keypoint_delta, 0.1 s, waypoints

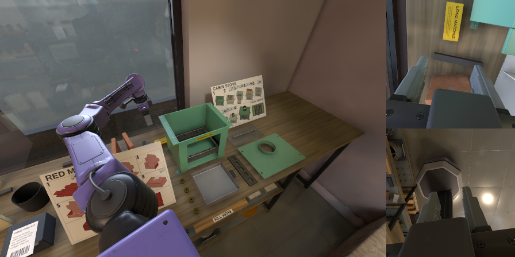R 403 410 -34, 0 100 0, 58 0 -82, 36. L -240 543 683, 10 99 6, 39 1 -92, 66. Base. Head 55 42. Camera 1535, 0 67 74, 100 0 0

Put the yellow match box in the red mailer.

R500500499500500502500500502 L499556500503500501503499500 B501500500 E499500
